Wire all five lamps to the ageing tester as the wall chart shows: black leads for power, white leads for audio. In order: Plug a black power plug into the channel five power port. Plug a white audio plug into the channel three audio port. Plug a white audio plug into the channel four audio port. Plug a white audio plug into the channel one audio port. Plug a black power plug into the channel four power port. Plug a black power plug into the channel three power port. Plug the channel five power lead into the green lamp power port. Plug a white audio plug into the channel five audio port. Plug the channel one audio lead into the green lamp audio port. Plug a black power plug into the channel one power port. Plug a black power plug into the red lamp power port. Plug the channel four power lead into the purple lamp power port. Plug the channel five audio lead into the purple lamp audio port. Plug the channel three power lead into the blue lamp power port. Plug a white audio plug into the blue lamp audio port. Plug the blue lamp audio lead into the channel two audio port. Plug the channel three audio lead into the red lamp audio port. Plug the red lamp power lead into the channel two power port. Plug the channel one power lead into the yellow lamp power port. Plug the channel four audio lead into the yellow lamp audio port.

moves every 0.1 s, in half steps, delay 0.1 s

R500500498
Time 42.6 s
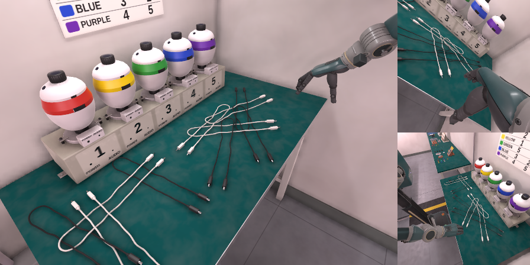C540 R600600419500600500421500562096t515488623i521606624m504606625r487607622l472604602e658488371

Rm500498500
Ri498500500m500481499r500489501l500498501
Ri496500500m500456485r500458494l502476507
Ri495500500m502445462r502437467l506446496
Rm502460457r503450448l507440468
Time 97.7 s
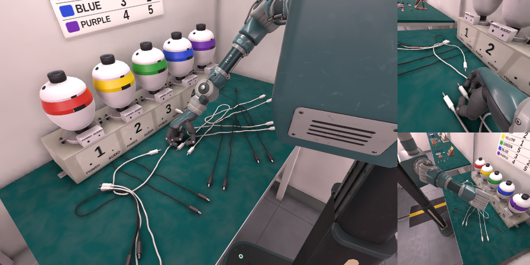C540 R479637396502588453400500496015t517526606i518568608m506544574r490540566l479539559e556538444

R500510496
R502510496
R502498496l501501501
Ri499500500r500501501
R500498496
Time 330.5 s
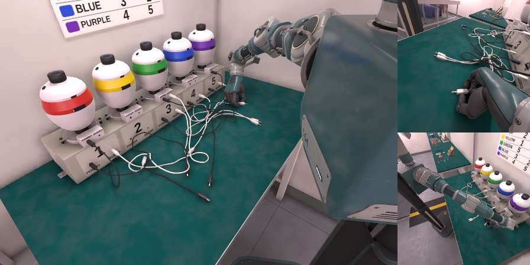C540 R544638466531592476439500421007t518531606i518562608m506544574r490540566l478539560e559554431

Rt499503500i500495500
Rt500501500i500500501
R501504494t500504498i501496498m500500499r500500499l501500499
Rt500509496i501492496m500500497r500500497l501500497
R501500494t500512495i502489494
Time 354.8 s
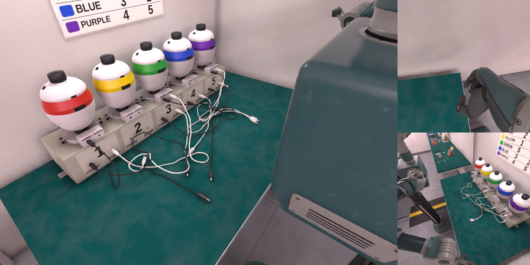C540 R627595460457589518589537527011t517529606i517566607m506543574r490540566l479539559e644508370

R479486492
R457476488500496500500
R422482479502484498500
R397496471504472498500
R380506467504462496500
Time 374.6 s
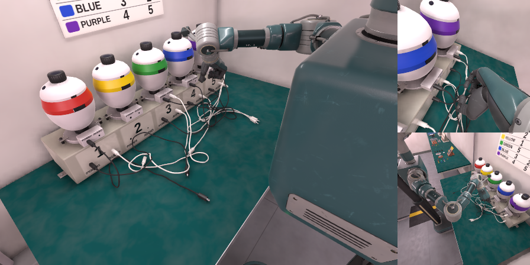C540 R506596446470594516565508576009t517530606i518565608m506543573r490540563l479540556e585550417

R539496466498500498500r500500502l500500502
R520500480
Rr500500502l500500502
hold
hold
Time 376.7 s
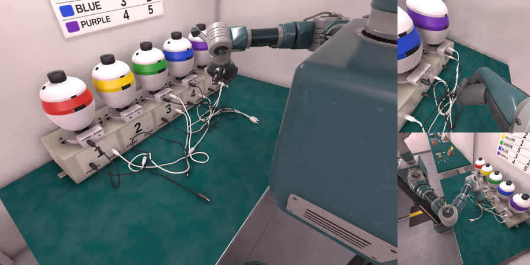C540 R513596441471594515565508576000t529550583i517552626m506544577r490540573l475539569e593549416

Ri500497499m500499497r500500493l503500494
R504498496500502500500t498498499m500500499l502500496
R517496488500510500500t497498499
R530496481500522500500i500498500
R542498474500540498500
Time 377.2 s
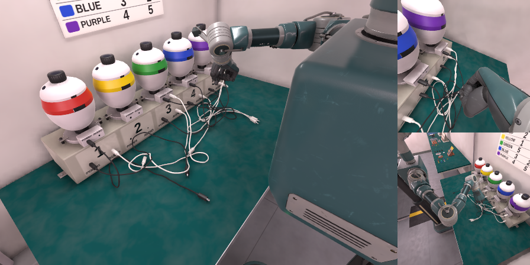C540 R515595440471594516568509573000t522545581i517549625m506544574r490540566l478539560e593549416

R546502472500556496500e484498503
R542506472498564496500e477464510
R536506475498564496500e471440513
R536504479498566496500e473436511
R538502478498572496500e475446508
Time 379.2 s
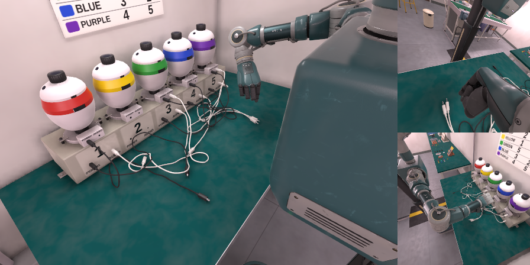C540 R550608427522598500492502400000t521544580i517547624m506544574r490540566l478539559e604540413

R502538522500576504500
R498540524501574506500
R498542526501572506500
R500542524502564504500
R500540518502554502500e516492495
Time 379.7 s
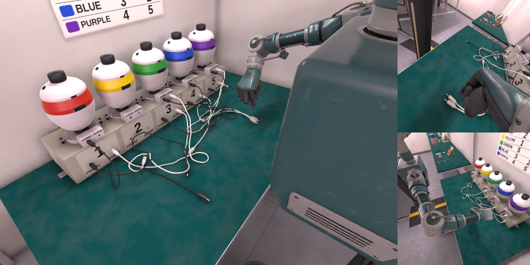C540 R550618433514598488434500425000t521544580i517547624m506544574r490540566l478539559e611541410

R499538512502538502500e506488499
R499536506502522504500
R500528500502510502500
hold
hold
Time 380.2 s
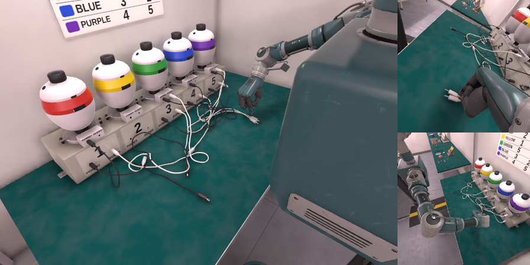C540 R549627436510598486418500443000t521544580i517547624m506544574r490540566l478539559e613540409

hold
R523500470
R545504444
R550518435
R536530452
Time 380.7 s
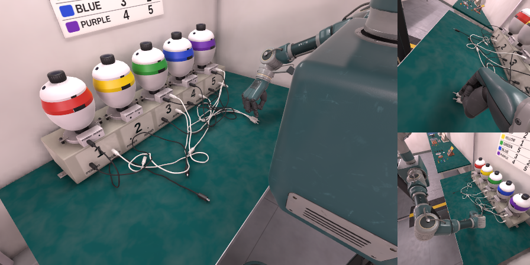C540 R555628429510599486418500443000t521544580i517547624m506544574r490540566l478539559e618540406

R518526474
hold
hold
hold
hold
R500504498
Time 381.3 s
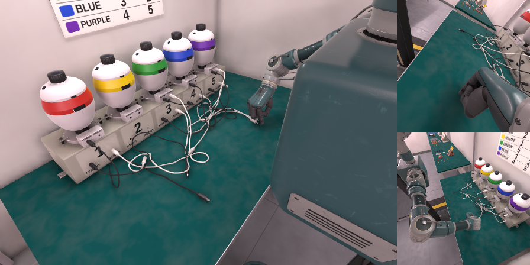C540 R558632425510598486418500443000t521544580i517547624m506544574r490540566l478539559e622539403

R500508498
R500512498
R500510500
R500508500
R500498498
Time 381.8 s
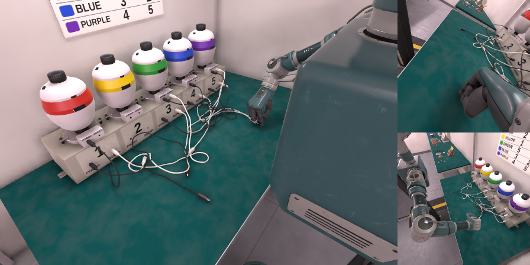C540 R558634425510598486418500443000t521544580i517546624m506544574r490540566l478539559e621540404

hold
Ri500503501
Ri500502501
hold
hold
R496500504498502500500i499502501
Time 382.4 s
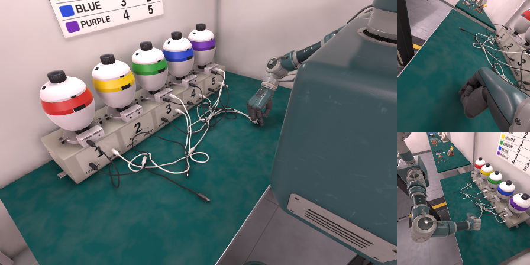C540 R558634425510598486418500443000t521544580i518547624m506544574r490540566l478539559e621540404

R493500511
R489500515
R489500513
R487498507
R488498499i499503501
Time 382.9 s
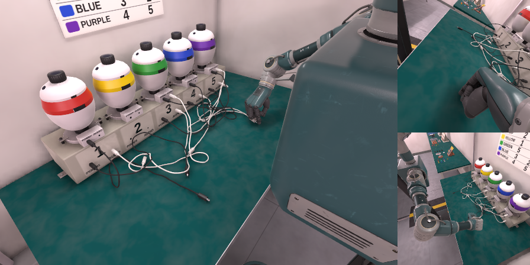C540 R556634428510598485417499444000t521544580i517547624m506544574r490540566l478539559e618541406

R485498493
R485500493i499503501
R492500501
R501500510
R503500516
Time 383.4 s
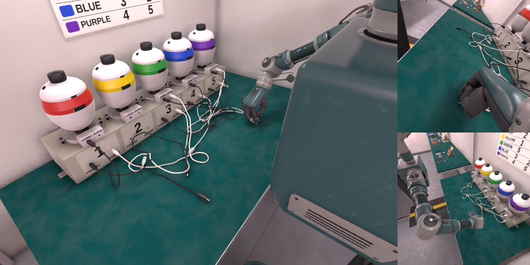C540 R554634428510598485417500444000t521544580i517548625m506544574r490540566l478539559e616541407

R500500518
R498500516
R495500514
R493500515
R491500511i499500500
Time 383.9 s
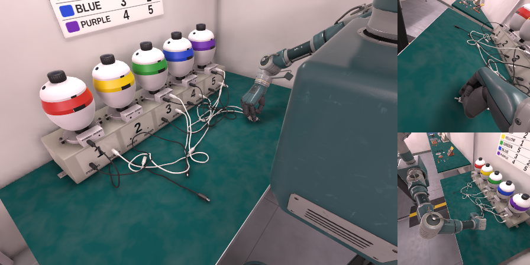C540 R553634433510598485417499444000t521544580i517549625m506544574r490540566l478539559e614542408

R488500503i500499500
R485500493
R483500488
R480500482
R478498480
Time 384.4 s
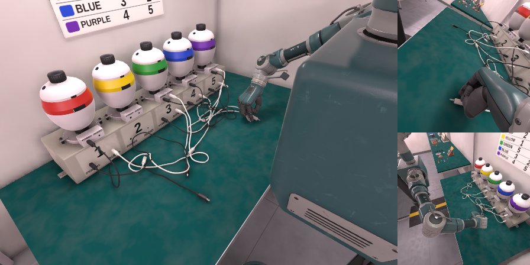C540 R550634433510598485417499444000t521544580i517546624m506544574r490540566l478539559e612542410

R478498482
R478498482
R478500484
R478500482
R480496484
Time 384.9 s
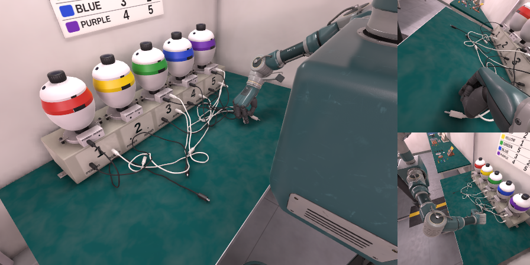C540 R544634429510598485417500444000t521544580i517547624m506544574r490540566l478539559e610542410

R489480491
R500458498i500502501
R511434505i500501500
R512426503i500499500
R508446501
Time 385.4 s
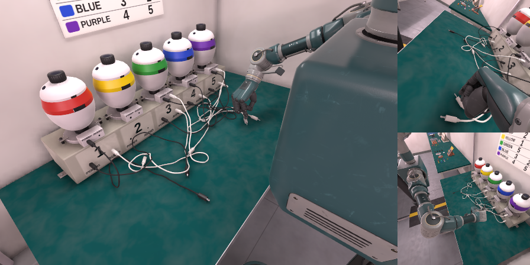C540 R543625429510598485417500444000t521544580i517547624m506544574r490540566l478539559e613541409

hold
hold
hold
R500498498
Rt500500502i499503501
Rt499498518i498517504
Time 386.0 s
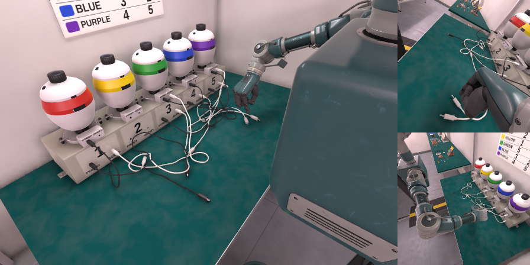C540 R544620429510598485417500444000t521544580i517548624m506544574r490540566l478539559e616540407

Rt497481538i497538504
Rt496458540i499548499
Rt496449523i500540495
Rl501500500
Rt499482498
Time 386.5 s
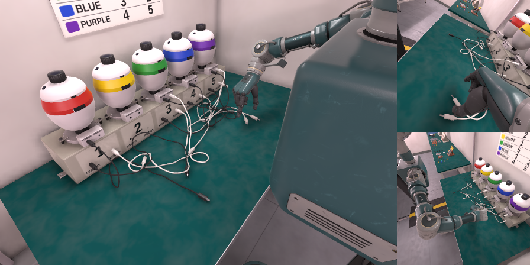C540 R544620429510598485417500444057t516499625i515599626m506544574r490540566l478539559e616540408

Rt499493498
hold
hold
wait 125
R502494500t500506502i500498501
R503490506498506498500t500513502i500493501
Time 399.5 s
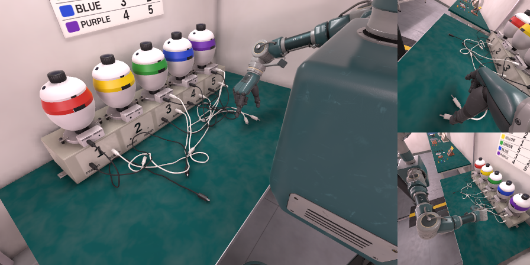C540 R544620429510598485417500444070t515488623i515603625m506544574r490540566l479539559e616540408

R503502510491524495500t500515500i500488500
R501520510485544491500t500512497i500489496
R503532508479558490500t500509493i500490491
R503530508477564492500t501510486i501489484
R505528506477564494500t501510485i501489486
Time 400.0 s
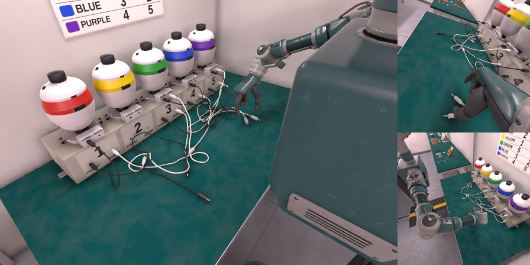C540 R544623431509596473406500467043t515506621i515586621m506544574r490540566l479539559e616540407

R504528504480560498500t501510490i501490492
R504526502482550500500t501512495i501490498
R504524500486540501500i501495500
R502526500490526501500t501503499i501495500
R502526498496512500500t500499500
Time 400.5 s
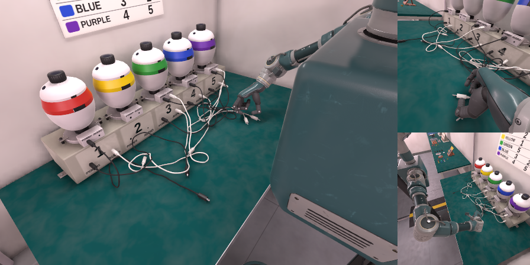C540 R544629432494589455401500513018t517524607i517570608m506544574r490540566l479539559e619541405

R500518498t500499500i500497500
Rt500502500
Rt500502500
Rt500503499i501496498m500500499r500500499
Rt500502500i500500499m500500499r501500500
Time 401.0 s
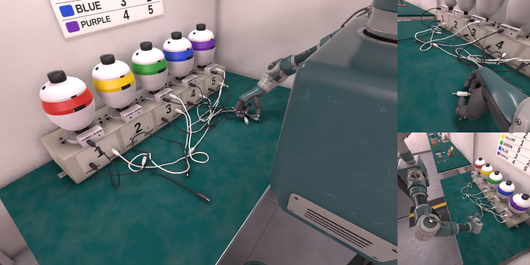C540 R545633432492588454402500518015t517525606i517567608m506544574r490540566l479539559e618542406

R498500498500496500500i500501500m500500501
R496504500502488502500m500500501
R496512500502486502500r499500500
R498520500r499500500e473506517
R502522498t500505500i500495500
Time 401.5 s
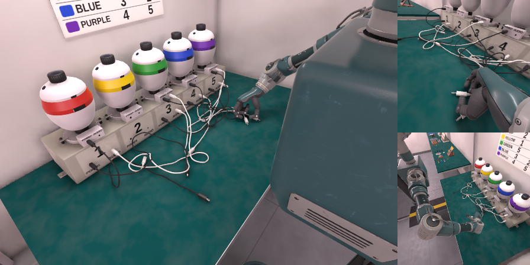C540 R544635433494589454401499512013t517527606i518567608m506544575r490540566l479539559e616543407

R500514498
R502510498t499504500i500495500
R500502498t500502500i501495500
Ri501495500
Rt500502500i501495500
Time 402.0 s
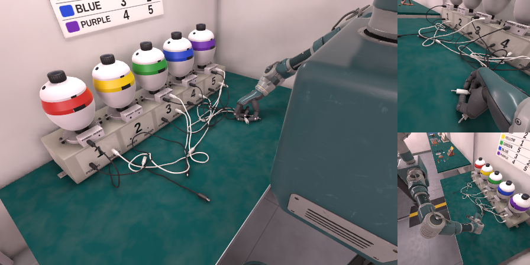C540 R544638433494589454401499512005t518532606i518560608m506543575r490540566l479539559e613543409

Rt499503500i500495500
Rt499504500i499500500
Rt500503498i501496498m500500499r500500499
Rt501508496i502492495m500500497r500500497l500501498
R500494496t501511494i503488493l501500497
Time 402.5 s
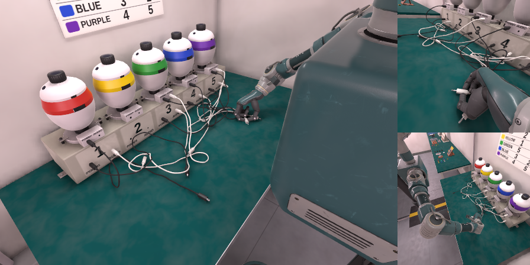C540 R544638433494589454401499512001t518534606i519557608m506544574r490540566l479539559e613543409

R500478496i502489494m500500497r500500497l501501497
R500456496t500510496i499490495m500500497r500500497l501501497
R500436496t501506497i494495498m500500497r500500497
R500442496t502505498i495496498m500500497r500500497l500500498
R500466498m500500497r500501497l500500498
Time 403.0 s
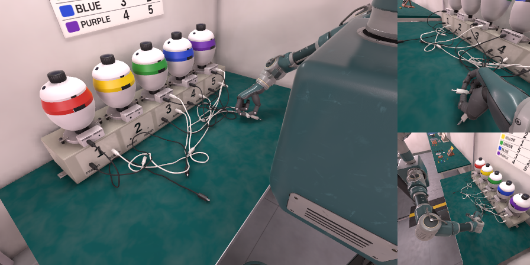C540 R544629433494589454401499512000t517535606i520556608m506544569r490540561l479540555e617541407

Rm500500497l500500498
R500498498m500500497r500501498l500501498
hold
R502494496t500506497i500493496m500501498r500501498l500501499
R501470494t501510495i501490494
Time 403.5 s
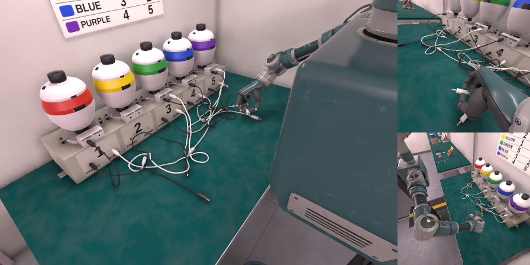C540 R544627433494589454401500512000t517534606i519556608m506544564r490541557l478541552e619540405

R503444490500496500500t501511494i501489493r500501499
R506432481502474498500t501512494i502488493r500502499
R510438475504448496500t502513493i500487492m500500499
R508446475503430494500t504516491i497486491
R502452478503424492500t504518489i501483488
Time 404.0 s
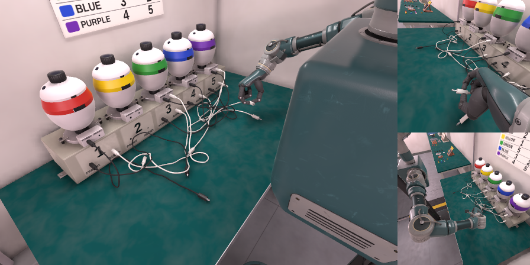C540 R546614429506590456401501489000t516535606i519555608m506545563r490543556l478541551e621539404

R489458485505422493500t504520488i505481487
R476466496505420493500t504522486i505480484
R467476507506420495500t504524484i505478482
R463486512508420495500e396492544
R463492512508420497500e401490533
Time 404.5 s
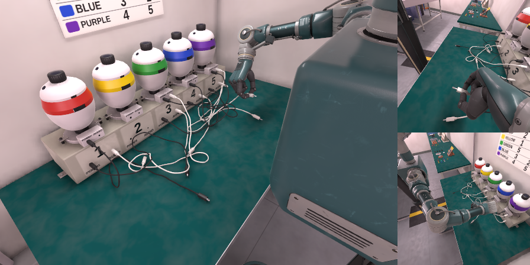C540 R543606429535590474429508430000t517536606i519555608m506545563r490543556l478541551e605539413

R465492511510420497500t503522486i505479484l500501499e406488527
R469496511508422499500i505478483
R471496511508422501500t503523485i505478482
R473498511508422501500t503522486i505479483
R473498511508422501500t502518489i504482487m500501499
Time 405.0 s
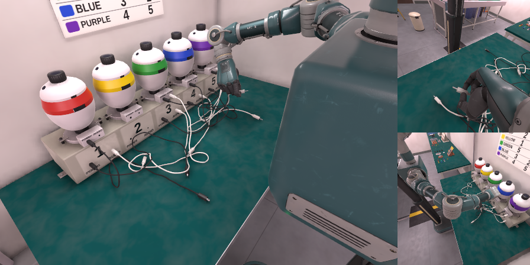C540 R535605434541591508488514402000t517536606i519555608m506545563r490543556l478542550e584537419

R475500512508422503500t503520488i505480485m500501500
R475500512509422505500t502517490i504483488m500501499r499500499
R477498512507420505500t501512494i503487492
R477498512505420506500t501511495i503488493e486484499
R477500514505422508500m500499500
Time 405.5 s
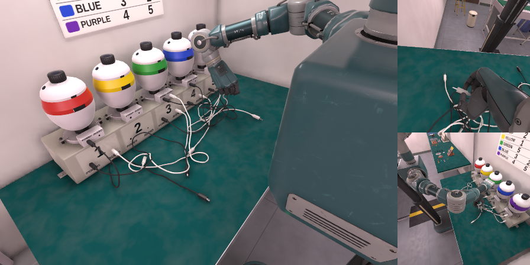C540 R528605439522590537552521417000t517535606i519555608m506546562r490543555l478542550e575535420

R475500516503422508500t501513493i503487491m500499501
R478498518501422508500t501512494
R478500520501422508500i502488492
R476500520501422510500
R474502523499422510500i502488492
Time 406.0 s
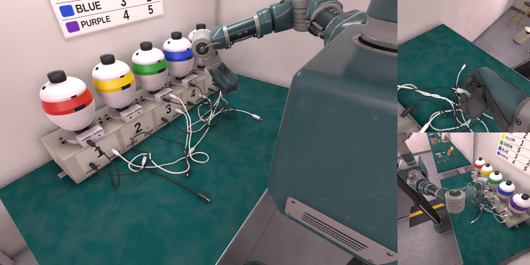C540 R520606445487590542591527468000t517535606i521555609m506545562r489543555l478542550e577532419

R472502525497422508500e528492497
R470504527497424506500
R467504529497424506500t503514492i503486490r500500501
R467508531497428506500t504516491i504484489
R467506531497438506500t504519489i504482487
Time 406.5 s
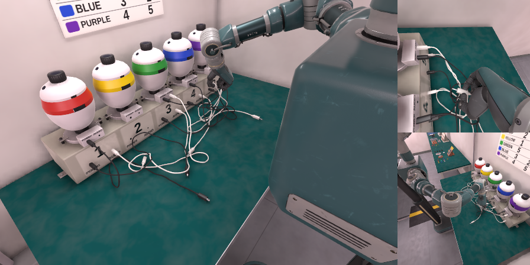C540 R512607451460589521590533529000t516535606i519555608m506545562r490543556l478542550e584531419

R471506529496450504500t504521487i505480484
R472506525496468502500t504523485i505478482
R474504521498482502500t504524484
R483502510t503520488i504480485r500500499
Rt503516491i504484488m500501499r500501498l500500499
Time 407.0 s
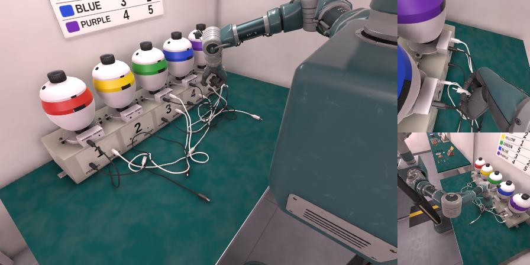C540 R504609458453588504575537555000t517536606i519555608m506545562r490543556l478542550e584532419

R500498496t502511494i502488492
hold
Rr500500501l501500501
hold
R500498498494498501500
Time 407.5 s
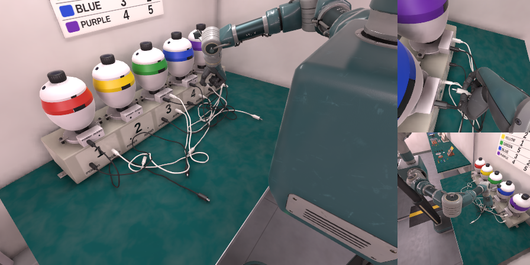C540 R504609458453588504575537555000t516535606i520555608m506546561r490544555l478542550e583533419

R500498500484496500500
R500498502478492500500m500499501
R500498502476492500500
R500498500482494500500
hold
